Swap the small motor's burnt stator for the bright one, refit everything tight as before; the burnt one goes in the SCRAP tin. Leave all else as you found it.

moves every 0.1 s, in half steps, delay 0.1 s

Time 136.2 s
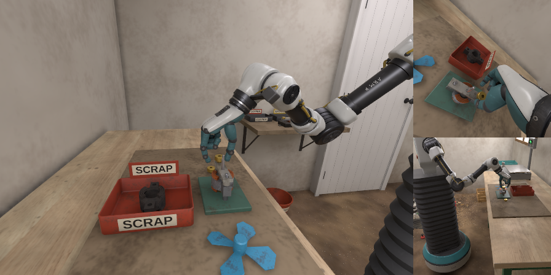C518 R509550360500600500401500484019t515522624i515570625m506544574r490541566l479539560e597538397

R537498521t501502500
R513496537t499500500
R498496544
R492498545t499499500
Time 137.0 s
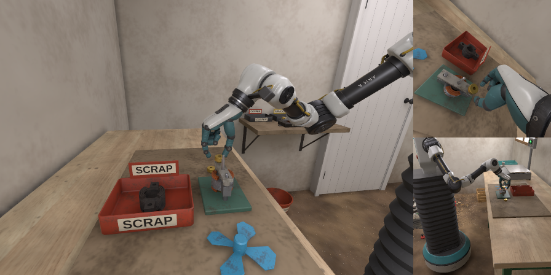C518 R506551368500600500401500484018t515524624i515569625m506544574r490541566l479539560e596533406

R507498452
R513498454
R532498469t508507500
R548496495t505507499
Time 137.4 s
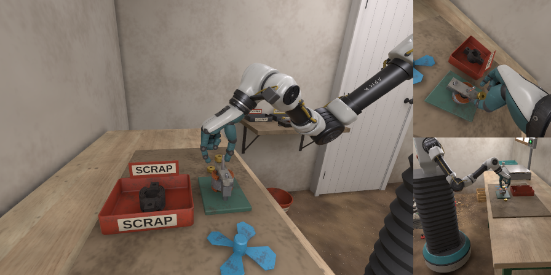C518 R509551360500600500401500484019t515523625i515569625m506544574r490541566l479539560e597538397

R537498521t501502500
R513498539t499500500
R498496544
R494498546
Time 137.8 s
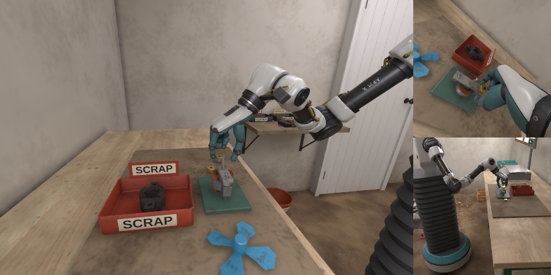C518 R513551365500600500401499484020t516524624i515576626m506544574r490541566l479539560e600534409

R474498528i499492499
R455496502i500494499
R464496473i500499500
R490496457
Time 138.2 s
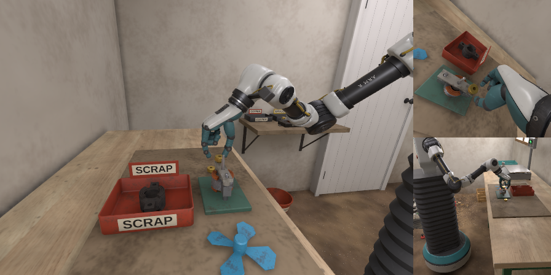C518 R506551368500600500401500484017t515524624i515569625m506544574r490541566l479539560e596533406

R507498452
R513496454
R532498469t509507500
R548498493t506508499
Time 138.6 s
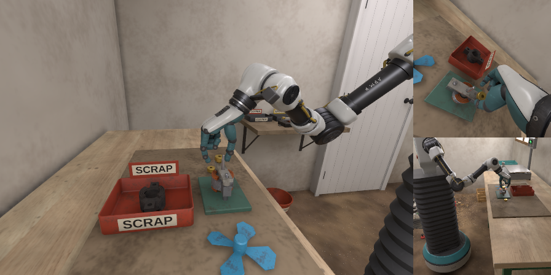C518 R509551360500600500401500484019t515523625i515569625m506544574r490541566l479539560e597538397

R539500521t501502500
R513496539t499500500
R498496544t498499500
R497498546
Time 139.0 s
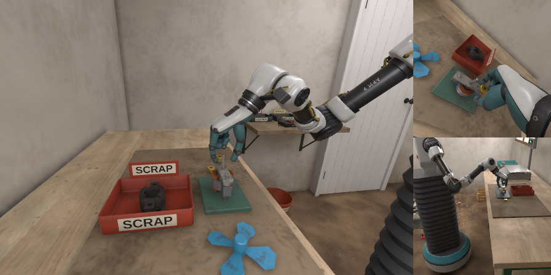C518 R513551365500600500401500484020t516524624i515576626m506544574r490541566l479539560e600534409

R502498533i499492499
Ri500493499
Ri500498500
R501496494i500501500
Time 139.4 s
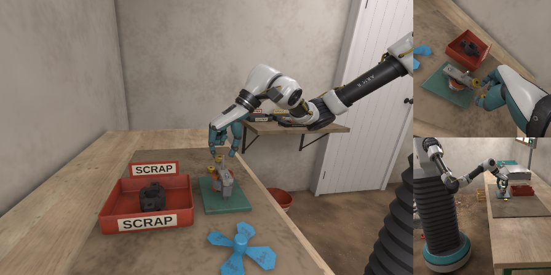C518 R513551370500600500401500484017t515524624i515568625m506544574r490541566l479539560e600531416

hold
R484498497
R458498494
R456498484
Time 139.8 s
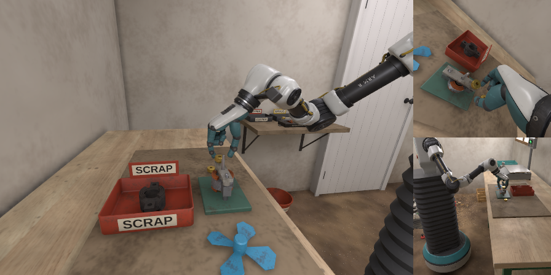C518 R509551369500600500401500484017t515524624i515570625m506544574r490541566l479539560e598532411

R480498466
R502496456
R509496451
R520496459t508505500
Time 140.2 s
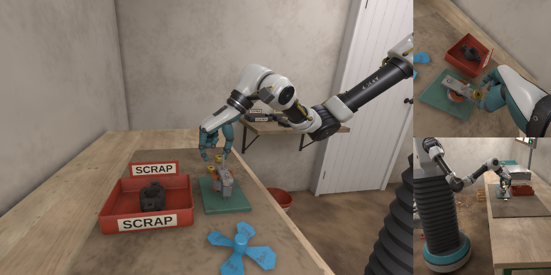C518 R507551363500600500401500484024t509517625i515570625m506544574r490541566l479539560e596537399

R540496481t508508500
R543498508t503504500
R523498531t499501500
R502496543t498499500
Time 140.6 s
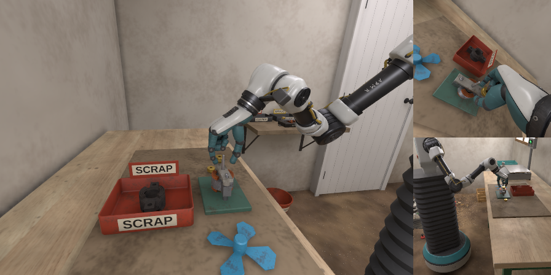C518 R513551362500600500401500484017t516525624i515571626m506544574r490541566l479539560e600537404

R495496546
R485498536i500495499
R465496514i500494499
R462496487i500498500
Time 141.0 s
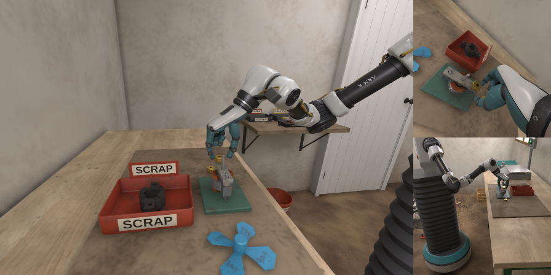C518 R509551369500600500401500484018t515524624i515570625m506544574r490541566l479539560e598532411

R482496466
R500498455
R507496452t503502500
R520496461t507505500
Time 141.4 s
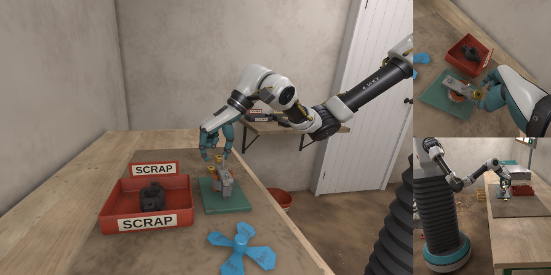C518 R507551363500600500401500484024t510517625i515569625m506544574r490541566l479539560e596537399

R540498481t508509499
R543498508t503505499
R523498531t500501500
R502496541t498499500
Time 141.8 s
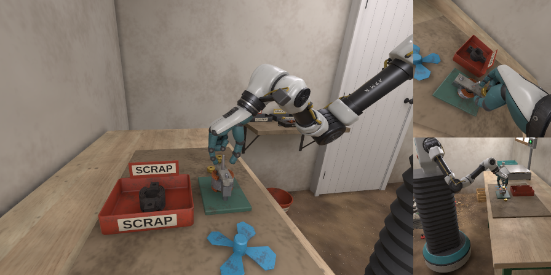C518 R513551362500600500401500484017t517525624i515570626m506544574r490541566l479539560e600537404

R495498546i500499500
R485498538t499499500i499495499
R465496516i500494499
R461494489i500498499
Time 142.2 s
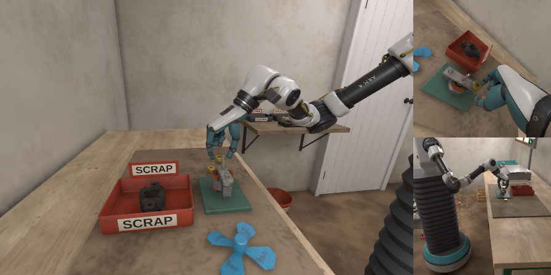C518 R509551369500600500401500484017t515524624i515570625m506544574r490541566l479539560e598532411

R482496466
R502498456i500501500
R507498450
R520496459t508504500
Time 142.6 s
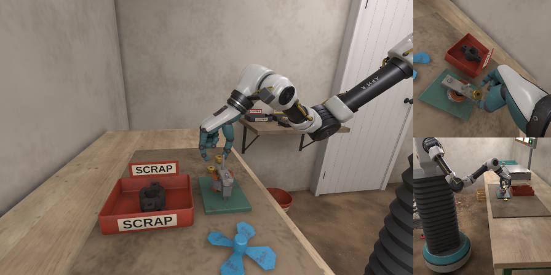C518 R507551363500600500401500484024t508517624i515570625m506544574r490541566l479539560e596537399

R541498479500500500500t509508500
R543498508t504505500
R523498531t500501500
R502496543
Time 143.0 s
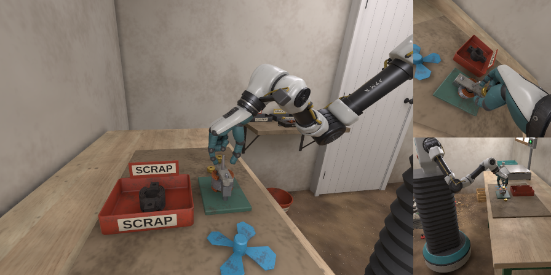C518 R513551362500600500401500484017t517525624i516571625m506544574r490541566l479539560e600537404

R495498548t498499500
R485498538i499495500
R465496516i499493500
R460494486i500498500
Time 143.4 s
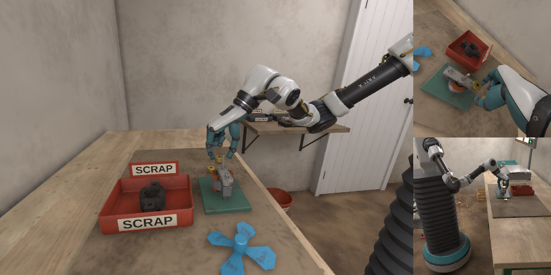C518 R509551369500600500401500484017t515524624i515570626m506544574r490541566l479539560e598532411

R480496466
R500498455
R509498453
R515496462t510503501
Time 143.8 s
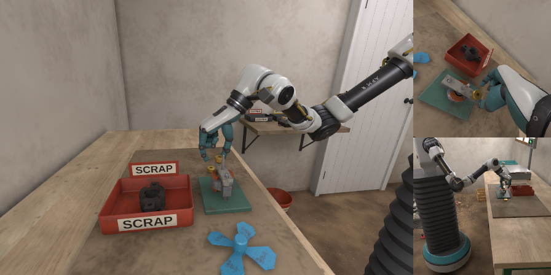C518 R507551363500600501401501484022t504519624i515569625m506544574r490541566l479539560e596536399

R523496486t515506501
R520498512t509507499
R512498525t501502499
R502496521500484500500t497500500
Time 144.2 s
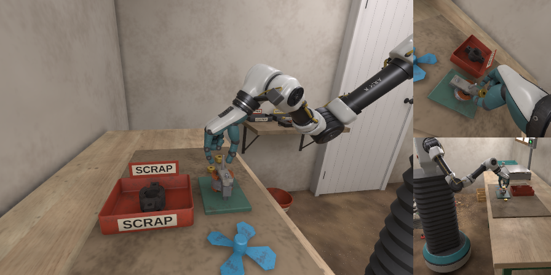C518 R510551363500600500401500484016t519525624i515569625m506544574r490541566l479539560e598536403

R500496510500456500500
R502498502500434500500t498499500
R502498498500426500500
R503496496498440500500
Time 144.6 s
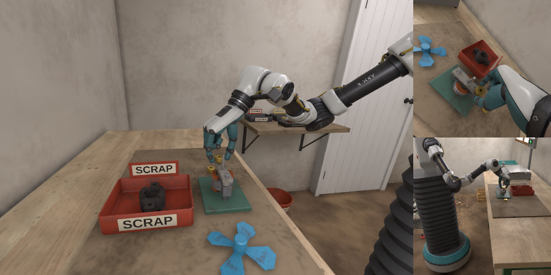C518 R510552365500600501414501448017t515524624i515569625m506544574r490541566l479539560e596527416

R503494496498468502500
hold
R502496498500498500500
hold
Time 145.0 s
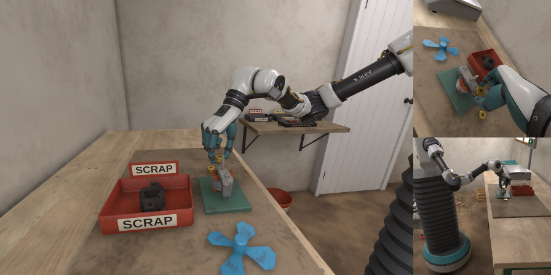C518 R510551364500600500423500437017t515524624i515569625m506544574r490541566l479539560e596524419

hold
hold
hold
R500498498500502500500t500510500i500495500
R500498498500504500500
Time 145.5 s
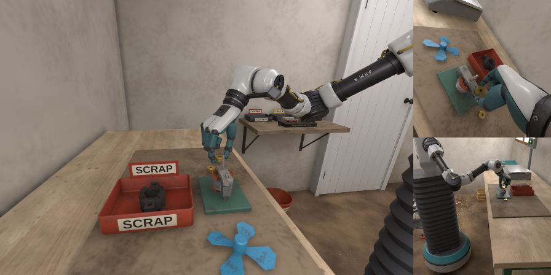C518 R510551365500600500423500437015t515526624i515568625m506544574r490541566l479539560e595524418

R502498498500502500500t500504500i500495500
R502496498500498500500t500503499i500496499
Rt501511497i502488497m500500498r500500498l500500498
R500498498500502500500t502519494i503481494m500500497r500500497
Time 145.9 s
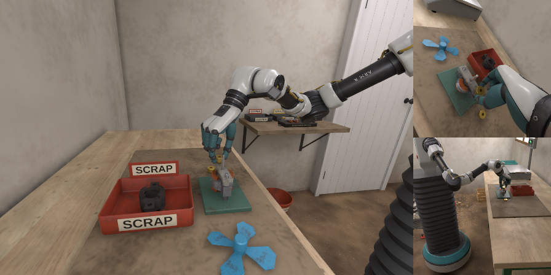C518 R510551365500600500423500437010t515529624i515566626m506544574r490541566l479539559e595524418

R502498498500518500500t501515495i502485495m500500497r500500497l501500497
R503496496500534500500t501510497i501492497m500500497r500500497
R503496496502542500500m500500497r500500497l501501497
R503496496502544500500t503509498i501491498m500500497r500500497
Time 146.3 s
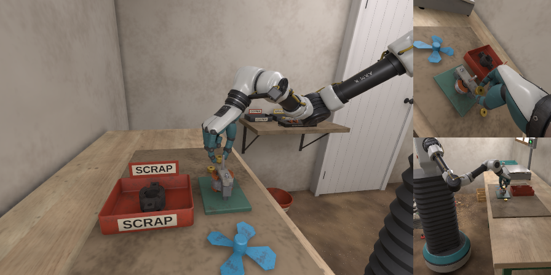C518 R510551365501600500412500453010t513529624i516565625m507544570r490540562l479539556e597528415

R502496498500544502500t504512497i501489497m500500497r500500497l500500498
R500496498500546502500t505513497i501488497m500500497r500500497l500500498
R500496498500546500500t506516496i502486496m500500497l500500498
R502496498500544500500t506518495i502484495m500500497r500501498l500501498
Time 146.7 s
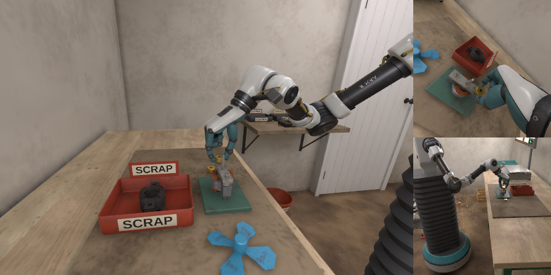C518 R510551364500600499402500482009t512529624i516564625m507544566r490540558l479540553e598535406

R502496498502534500500t508520493i502483494m500500497
R502496498502522500500t509521493i502481493m500501498r499501499l500501499
R502496498502516500500r499501499l500501499
R502496500500496500500
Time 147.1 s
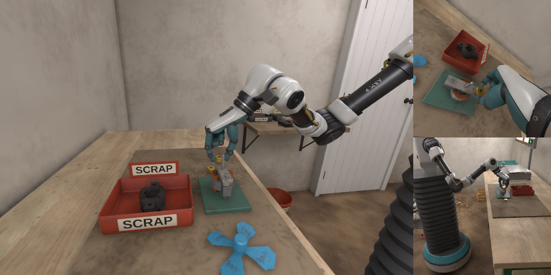C518 R510551365500600500400500500009t512530624i516564625m507545563r490542557l478541552e599538399

R502496498
Rt510521493i502482494r500501499
hold
hold
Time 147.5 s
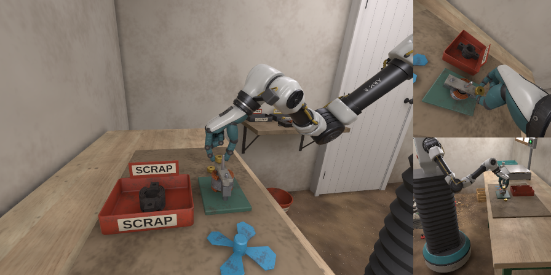C518 R510551365500600500400500496010t513530624i516564625m507545563r490543556l478541551e598538400

R502498498t506514496i501488496
Rt501503499i500497499
R502496498t500498500i500501500
R502490498t500496500i500503500
R502476498t501493500i500506500m500500501r500499501l500500501
R502464502500500502500t502492500i500508500m500499505r500499504l500500503
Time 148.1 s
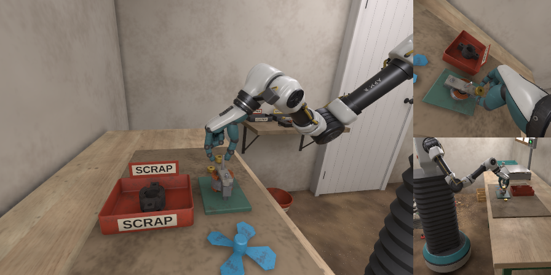C518 R510550364500600500400500496016t512525624i516568625m507545563r490542556l478541551e598537400

R501470514502498509500t502495500i499505500m500499506l500499503
R503488529503496517500m500500506r500499507l501498505
R502510543503494525500m500500506l500499503
R502524553504492531500m500499505r500499505l500500503
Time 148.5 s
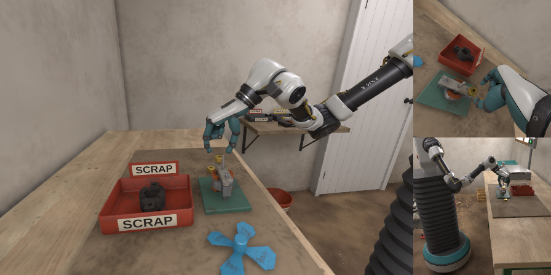C518 R509547370490599501401490494023t514520624i515573625m507544571r490540563l478540556e601533412

R504532556506490534500r500500502l500500502
R502534553506490536500r500500501
R501534547504490531500r500500501
R501528537503492525500l501500501
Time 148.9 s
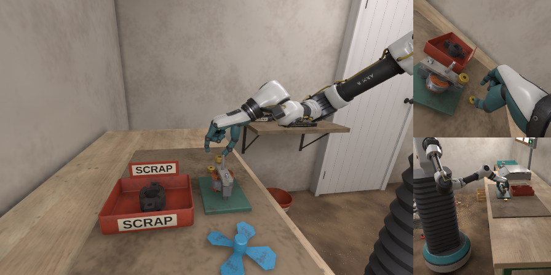C518 R509554381467594503406468487023t514520624i515573625m507543574r490540566l478540558e611523432

R502516521503494515500
hold
Rl500499501
hold
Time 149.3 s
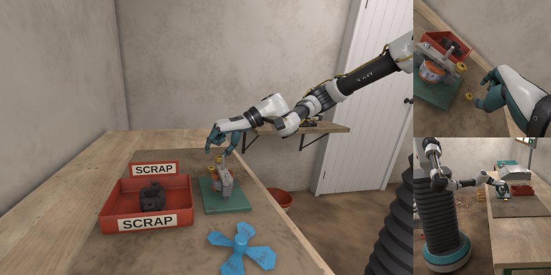C518 R508557384461592503409462484023t514520624i515573625m507543574r490540566l479539559e613519436

hold
hold
R500498498
R498500498
hold
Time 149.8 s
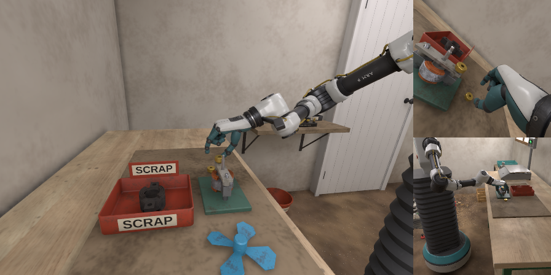C518 R508557384461592503409462484023t514520624i515573625m507543574r490540566l479539560e613520436

hold
hold
R492502499498500487500
R482510499497500473500
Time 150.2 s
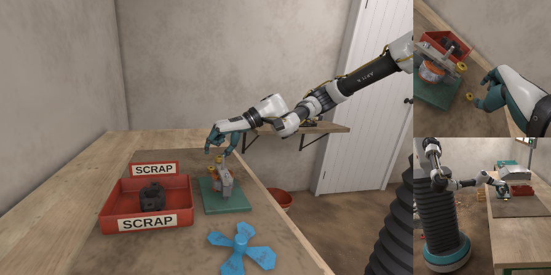C518 R508557384463593503408464484023t514520624i515573625m507543574r490540566l479539560e613520435

R480516498497500463500
R484522497497500461500
R489524496497500461500
R493526497497500463500
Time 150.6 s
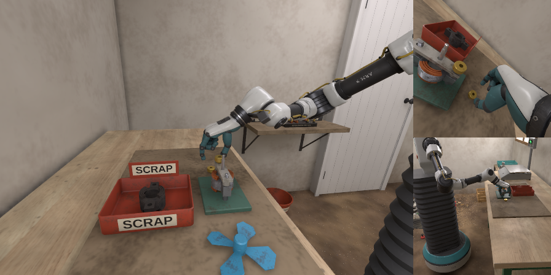C518 R505562384489599501402489485023t514520624i515573625m507543574r490540566l479539560e605525427

R498532498497498475500
R500534498
R502524498
hold
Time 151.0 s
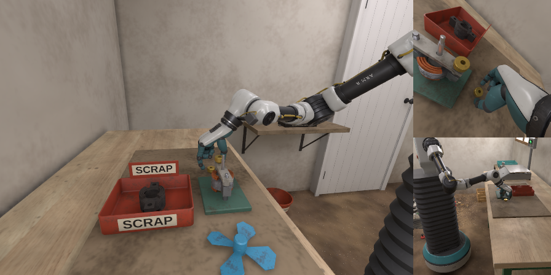C518 R505569384500600499401500484023t514520624i515573625m507543574r490540566l479539560e603528421

hold
hold
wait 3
R502496500
hold
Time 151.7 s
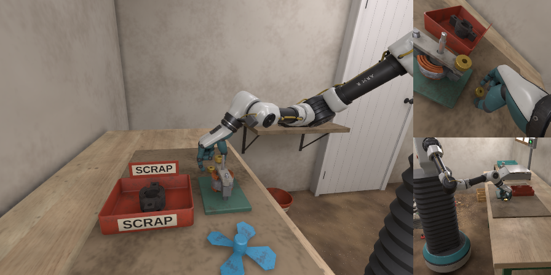C518 R505569384500600499401500484023t514520624i515573625m507543574r490540566l479539560e603528421

hold
hold
R502498500t501511500i500489500
R502500500
Rt500511500i500490500
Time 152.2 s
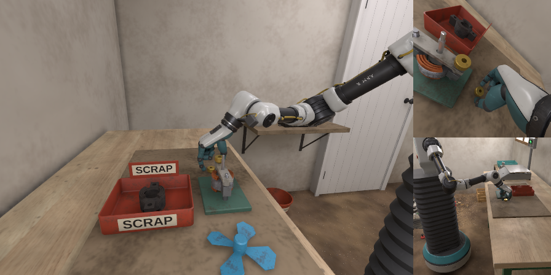C518 R505569384500600499401500484011t515528624i515566625m507543574r490540566l479539560e603528421

Rt500501499i500497499
Rt501506498i502492497m500500498r500500497l500501498
Rt501511496i502487495m500500497l501500497
R502486498t501513497m500500497r500500497l501501497
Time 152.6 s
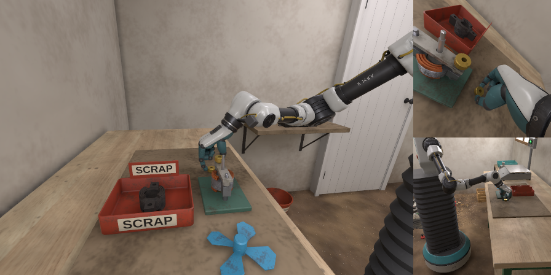C518 R505569384500600499401500484010t515528624i516563625m507543572r490540564l479539558e603528421

R502472498502498500500t501513497m500500497r500500497l501501497
R501452494502486500500i502489497m500500497r500500497
R502442490500472500500m500500497r500500497l500500498
R503436484500462500500m500500497r500500497l500500498
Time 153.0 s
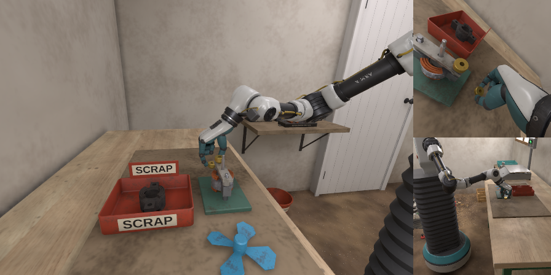C518 R505562384500600500403500475010t515529624i516564625m507543568r490540561l479540555e601523426

R506438479500460500500
R508442469498460500500m500500497r500501497l500501498
R509444463498462500500
R510448457500462500500
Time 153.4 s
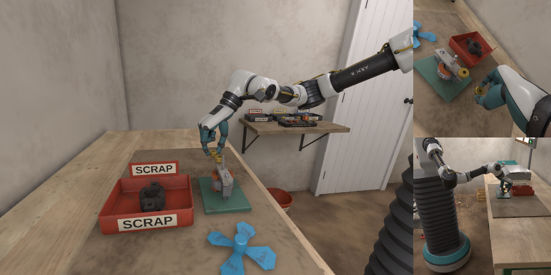C518 R506551378500600500414500449010t515529624i516564625m507543565r490541557l478541552e597513430

R509452453500462500500m500501498r500501499l500501499
R510460449500460500500
R510464447500460500500
R512468445500462500500m500501499r499501499l500500499
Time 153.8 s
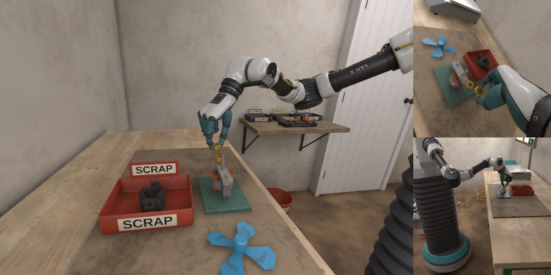C518 R508543369499600500431500428010t515529624i516564625m507544563r490542557l478542551e592515424

R513472443500462500500
R513478441500462500500
R513482439500462498500
R513488439500462498500
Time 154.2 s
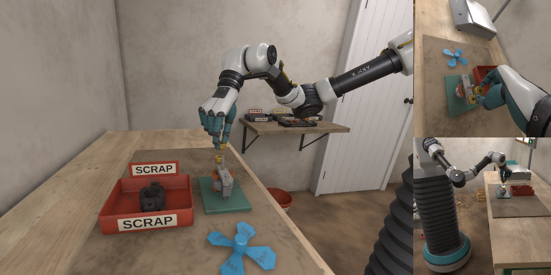C518 R511539358500600500452500412010t515529624i516564625m507545562r490542556l478542551e587520412

R513498439500460500500
R512514447500462500500
R510528457500464500500
R507536475500476500500
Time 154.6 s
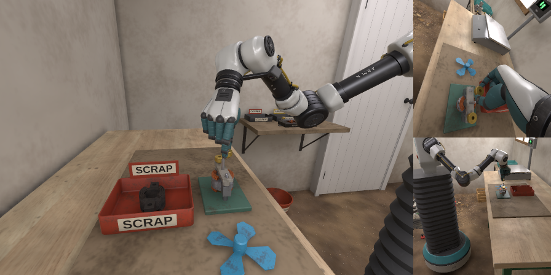C518 R513542347500600500477500403010t515529624i516564625m507545562r490542556l478542551e583525398

R506534491
R504522501
R504508501
hold
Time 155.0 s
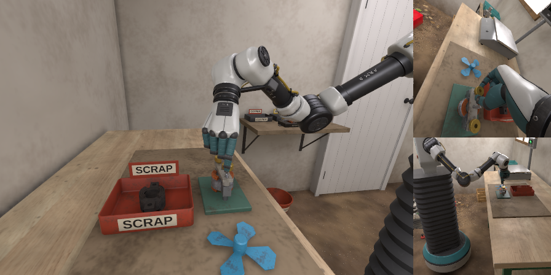C518 R513547346500600500482500402010t515529624i516564625m507545562r490542556l478542551e584527396

R502498498
hold
hold
hold
hold
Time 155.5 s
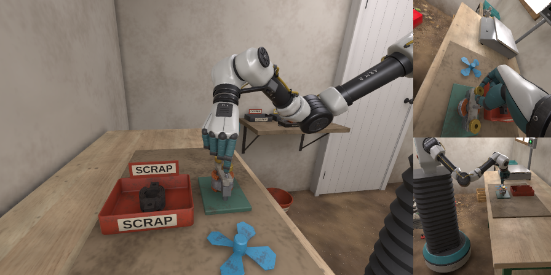C518 R513547346500600500482500402010t515529624i516564625m507545562r490542556l478542551e584527396

hold
R506496499
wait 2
Rt502513497r500501500
hold
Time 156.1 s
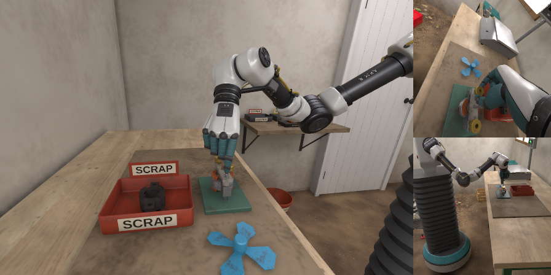C518 R513547346500600500482500402010t515529624i516564625m507545562r490542556l478542551e584527396

hold
hold
R500498498
R498502498
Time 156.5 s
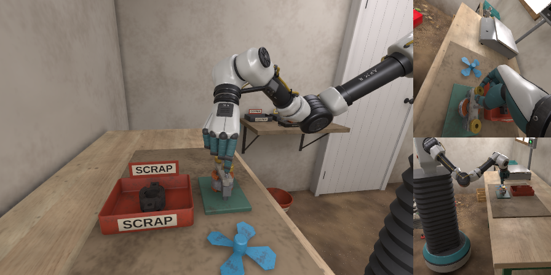C518 R513547346500600500481500402010t516529624i516564625m507545562r490543556l478542551e584527396

R500506498
R502508500
R504508501
R504508501
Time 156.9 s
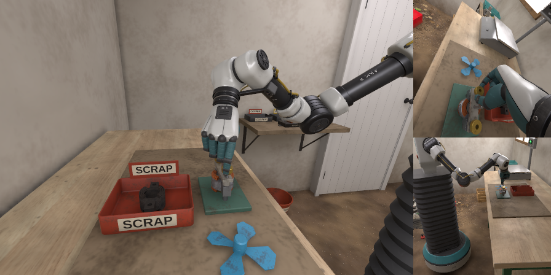C518 R513549346500600500482500402010t516529624i516564625m507545562r490543556l478542551e585527396

R504496499
hold
hold
hold
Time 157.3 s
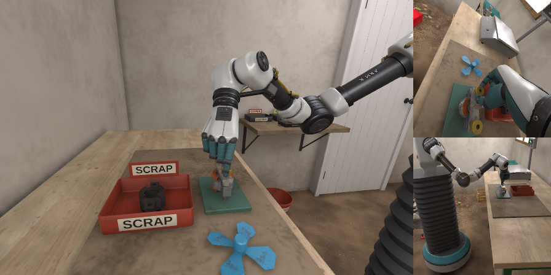C518 R513550346500600500482500402010t516529624i515564625m507545562r490543556l478542551e585527396

hold
hold
R502496498500508500500
R502496500500544500500
R504498501500584500500
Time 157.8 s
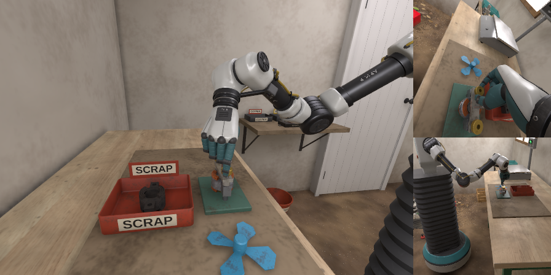C518 R513550346500600500471500404010t516529624i516564625m507545562r490543556l478542551e586529397

R504498501500606502500
R504498499500612502500
R502498498500610500500
R502498498500612500500
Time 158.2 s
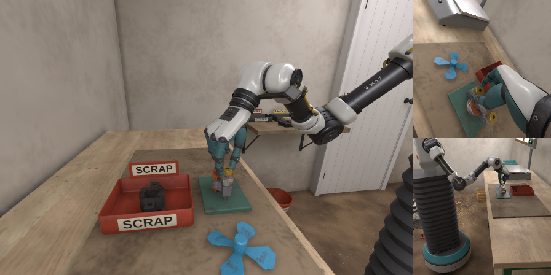C518 R513550346500600499414500450010t515530624i516565625m507545562r490543556l478542551e596539391

R502494498502582500500
R502492498502540500500
R502492500
R502492500
